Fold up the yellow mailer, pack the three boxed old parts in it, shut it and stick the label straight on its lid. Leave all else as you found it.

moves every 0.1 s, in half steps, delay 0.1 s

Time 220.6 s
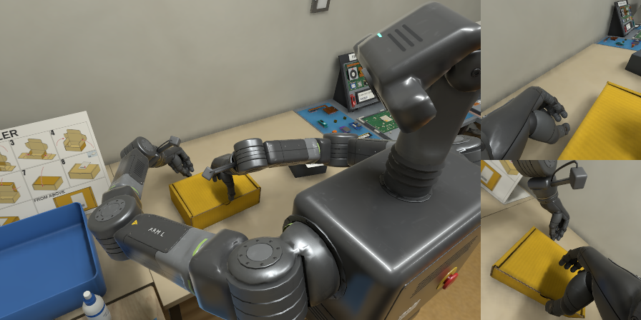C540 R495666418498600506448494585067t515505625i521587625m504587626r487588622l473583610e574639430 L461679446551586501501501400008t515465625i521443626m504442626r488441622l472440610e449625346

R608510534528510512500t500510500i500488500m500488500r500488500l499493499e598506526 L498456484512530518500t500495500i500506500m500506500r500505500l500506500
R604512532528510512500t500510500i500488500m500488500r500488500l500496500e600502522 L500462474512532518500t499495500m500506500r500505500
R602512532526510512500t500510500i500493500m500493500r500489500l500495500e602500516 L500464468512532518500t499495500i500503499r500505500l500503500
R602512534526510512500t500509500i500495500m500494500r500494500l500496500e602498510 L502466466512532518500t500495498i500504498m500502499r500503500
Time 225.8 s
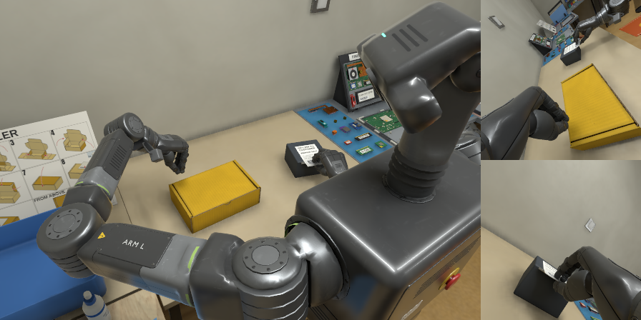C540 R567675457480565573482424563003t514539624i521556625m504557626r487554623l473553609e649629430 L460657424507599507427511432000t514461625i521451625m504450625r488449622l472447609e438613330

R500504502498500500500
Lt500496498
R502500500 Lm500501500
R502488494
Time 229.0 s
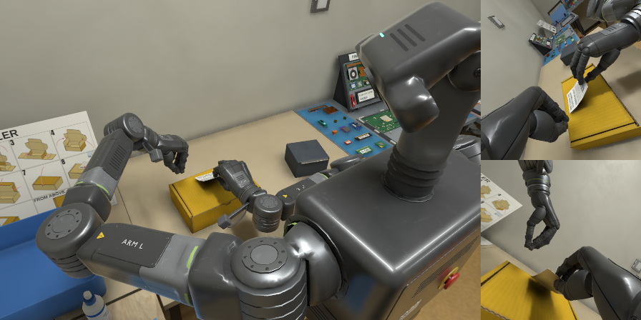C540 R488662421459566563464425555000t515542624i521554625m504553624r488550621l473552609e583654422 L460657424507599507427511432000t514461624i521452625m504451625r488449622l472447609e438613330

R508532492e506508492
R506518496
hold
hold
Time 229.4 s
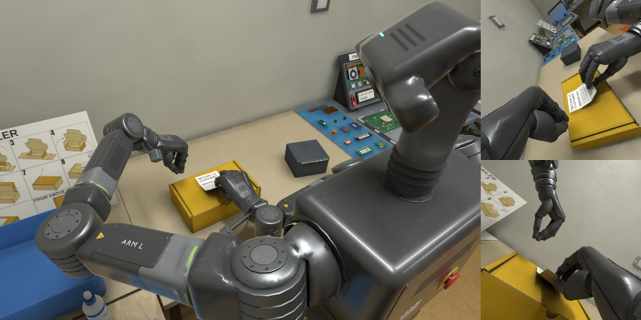C540 R489669420459566563463425555000t515542624i521554625m504553624r488550621l473552609e584656420 L460657424508599507427511432000t514461624i521452625m504451625r488449622l472447609e438613330

hold
hold
R504496500t499505498m501497498 Lt501495499
hold
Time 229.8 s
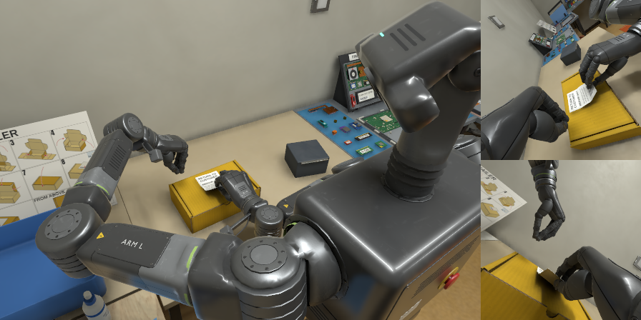C540 R490669420459566563463425555000t515542624i521554625m504553624r488550621l473552609e584656420 L460657424508599507427511432000t514461624i521452625m504451625r488449622l472447609e438613330

R504498502
hold
hold
hold
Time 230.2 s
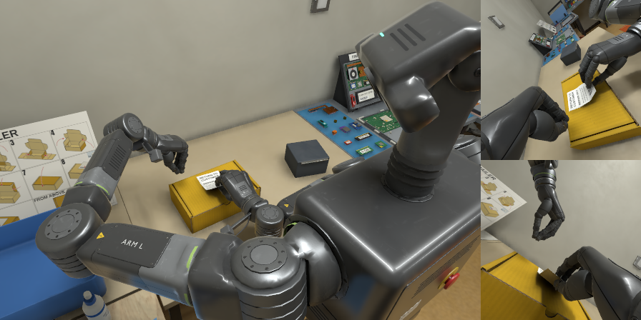C540 R490669420459566563463425555000t515541624i521554625m505552624r488550621l473552609e585656421 L460657424508599507427511432000t514460624i521451625m504451625r488449622l472447609e438613330

R502498498500498498500
R502498498502496496500
R500498500504494494500
R500498500504494494500 Lt501496499
hold
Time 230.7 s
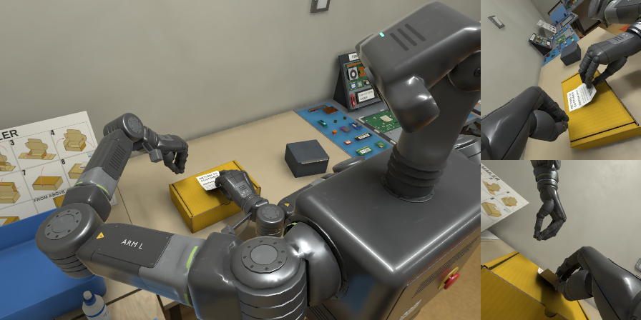C540 R490669420459566563460425553000t515541624i521554625m505552624r488550621l473552609e585655421 L460657424508599507427511432000t514460624i521451625m504451625r488449622l472447609e438613330

hold
hold
hold
hold
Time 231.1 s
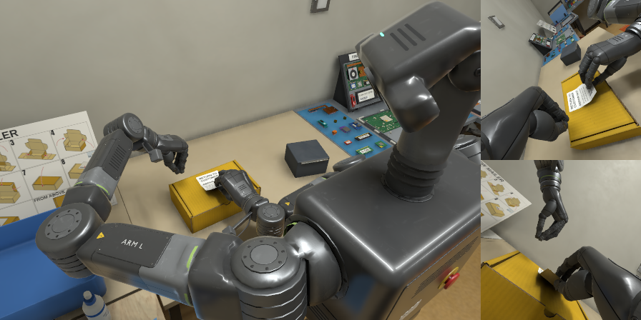C540 R489669420459566563458425551000t515541624i521554625m505552624r488550621l473552609e585655422 L460657424508599507427511432000t514461624i521451625m504451625r488449622l472447609e438613330

Rt500505499i500496498m500498499
hold
hold
Li501498500
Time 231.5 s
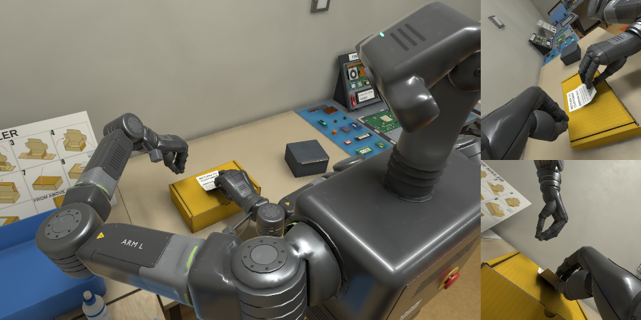C540 R489669420459566563458425551000t515541624i521554625m505552624r488550621l473552609e585655422 L460657424508599507427511432000t514461624i521451625m504451625r488449622l472447609e438613330

hold
hold
hold
Li500498500
Li500498500
Li500498500
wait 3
L530508516
L556520534498500502500
L572530542t500497498
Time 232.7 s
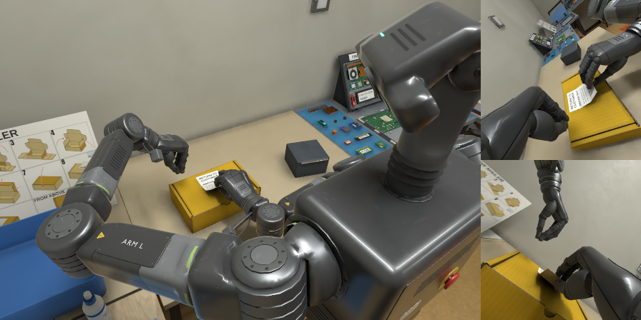C540 R489669420460566563458425551000t515541624i521554625m505552624r488550621l473552609e585655422 L463658426508599507427511432000t514460624i521451625m504451625r488449622l472447609e439614333

L566534542498500504500
L560542538498500504500e524512546
L552548534t501496499e526514542
L532546520
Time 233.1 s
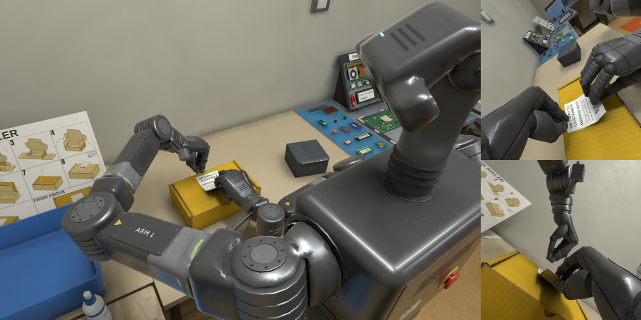C540 R489669420459566563458425552000t515541624i521554625m505552624r488550621l473552609e585655422 L476667435505600505427507432000t514461623i521452625m504451625r488449622l472447609e445617343

L512536508
L502522498
hold
hold
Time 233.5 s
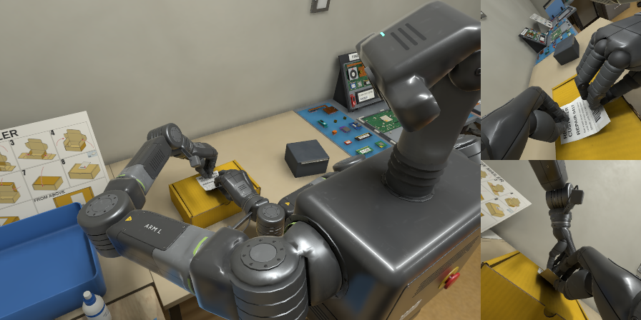C540 R489669420459566563458425551000t515541624i521554624m505553624r488550621l473552609e585654422 L478673437505600505427508432000t514460624i521451625m504451625r488449622l472447609e446620344

Lt501491498i500501499m501501499
Lt502485495i499504498m501503498
L502502500i499505497
L502506500
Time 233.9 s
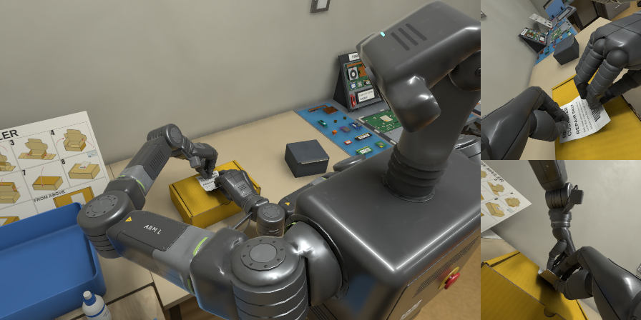C540 R490669420459566563458425551000t515541624i521554624m505553624r488550621l473552609e585654422 L478673437505600505427508432000t514459624i521452625m504451625r488449622l472447609e446620344

L502508500t503486495
L502510500
hold
hold
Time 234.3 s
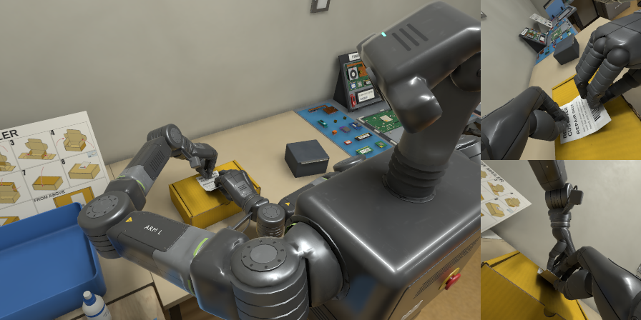C540 R490669420459566563458425551000t515541624i521554624m505553624r488550621l473552609e585654422 L478673437505600506427508432000t514458623i521452625m504451625r488449622l472447609e446620344

L502512498
Lt502487496i500504498
Lt502488495i500504498
Lm500502499
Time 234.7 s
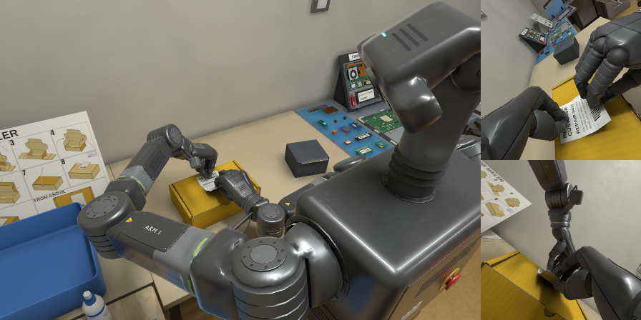C540 R490669420459566563458425551000t515541624i521554624m505553624r488550621l473552609e585654422 L478673437505600506427508432000t513458623i522452625m504451625r488449622l472447609e446620344

Lt502488496i499504498
Lt503487496
Li499505498
Li499505498
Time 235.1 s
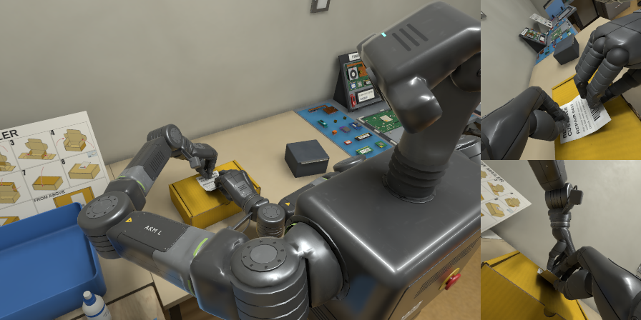C540 R490669420459566563458425551000t515541624i521554624m505553624r488550621l473552609e585654422 L478673437505600506427508432000t513458623i522452625m504451625r488449622l472447609e446620344

L504512500498500500500t503489496i499504498
Lt503490497
hold
Rt501504498i500497499m500498499
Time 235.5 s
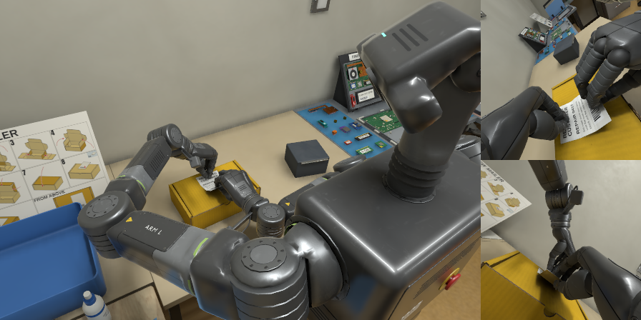C540 R490669420459566563458425551000t515541624i521554624m505553624r488550621l473552609e585654422 L478673437505600505427507432000t513458624i521452625m504450625r488449622l472447609e446620344

Rt500501500i500499500m500499500 Lt503490497i499503499m500502499
Rt500499500i500501500m500501500l500501500 Lt503491497
Rt500499500i500502500m500502500r500502500l500502500
Rt500498500i500503500m500503500r500503500l500503500 Lt503488496i499506498
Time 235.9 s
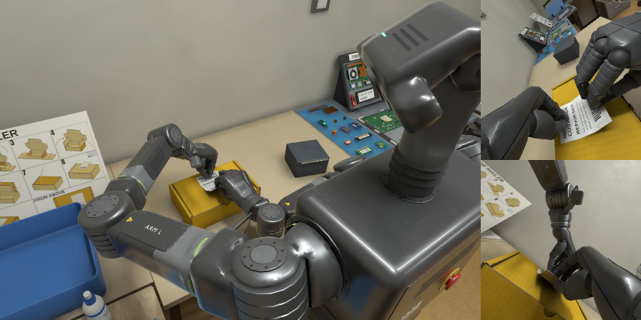C540 R490669420459566563458425551000t515540624i521554625m504553624r488550621l473552609e585654422 L478673437505600505427507432000t513458624i521451625m504450625r488449622l472447609e446620344

Rt500497500i500503500m500503500r500504500l500503500 Lm500503498
Rt500492500i500506500m500506500r500508500l500506500 Lt503488496
Rt500491500m500505501r500509500l500507500
Rt500492500i500504501m500505501l500506500
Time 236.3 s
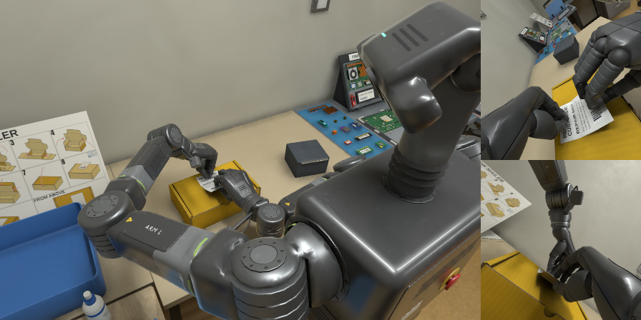C540 R489669420459566563458425551006t515537624i521558624m504557624r488555621l473556609e585654422 L478673437505600505427507432000t513457624i520450625m504450625r488449622l472447609e446620344

Rt500494500r500504501l500506500
hold
Rt500498500
hold
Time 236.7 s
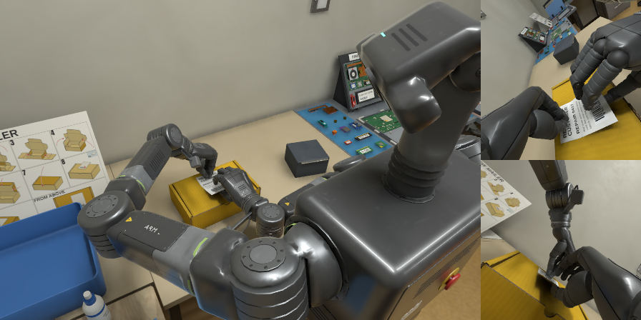C540 R489669420459566563458425551018t515529624i521562625m504561625r488562622l473564609e585654422 L478673437505600505427507432000t513457624i520450625m504450625r488449622l472447609e446620344

Rt500501500
R504496498 Lt503489496i500506498
R508496490t499502500 Lt502489496
R512494484t500502500 Lt502490496i500505498
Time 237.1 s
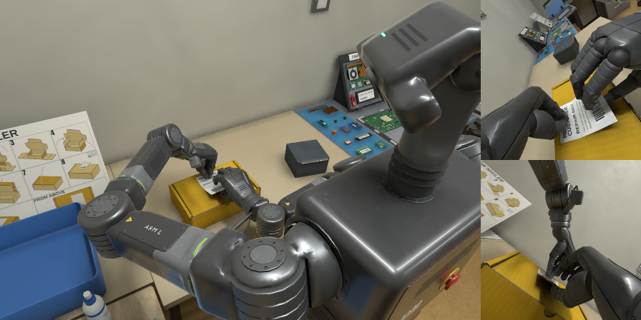C540 R490669419459566563458425551018t515529624i521562625m504562625r488562622l473565609e585655422 L478673437505600505427507432000t513457624i521450625m504450625r488449622l472447609e446620344

R514492482t500502500
R512492488 Li500505498
R500492506496502500500 Lt502490496i500504498
R486496528494504500500e492492508 Lt502490495i500503498
